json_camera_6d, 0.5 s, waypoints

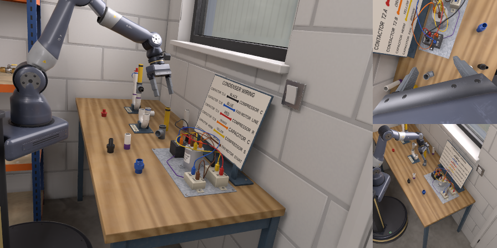R -98 -137 1295, 23 97 7, -56 19 -81, 90. Base. Camera 517, 12 -95 -30
{"arm": {"position": [-0.098, -0.137, 1.295], "rotation": [0.796, -0.145, -0.588, -0.562, 0.187, -0.806], "gripper": 0.090}, "base": [0.000, 0.000, 0.000]}

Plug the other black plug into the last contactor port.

{"arm": {"position": [-0.098, -0.138, 1.294], "rotation": [0.795, -0.145, -0.590, -0.564, 0.185, -0.805], "gripper": 0.090}, "base": [0.000, 0.000, 0.000]}
